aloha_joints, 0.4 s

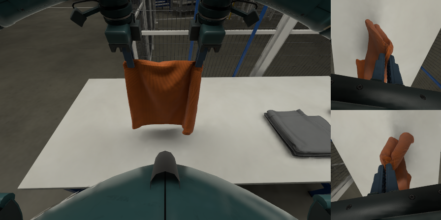R joints 104 30 -80 95 93 -100 -25, 488 -106 1225, 21 0 -98, -98 0 -21, 4. L joints 108 30 -84 95 95 -98 -24, 487 107 1225, 21 1 -98, 98 1 21, 7. Torso joints 496. Base. Head 0 48. Camera 108 0 1422, 67 0 -74, 0 -100 0
[1.879, 0.524, -1.474, 1.656, 1.664, -1.718, -0.423, 0.06, 1.823, 0.523, -1.401, 1.659, 1.624, -1.752, -0.430, 0.03, 0.496, 0.000, 0.000, 0.000, -0.002, 0.839]

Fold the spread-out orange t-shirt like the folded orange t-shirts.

[1.878, 0.524, -1.473, 1.656, 1.664, -1.718, -0.428, 0.04, 1.823, 0.524, -1.401, 1.660, 1.624, -1.752, -0.429, 0.00, 0.496, 0.000, -0.002, 0.000, -0.003, 0.839]
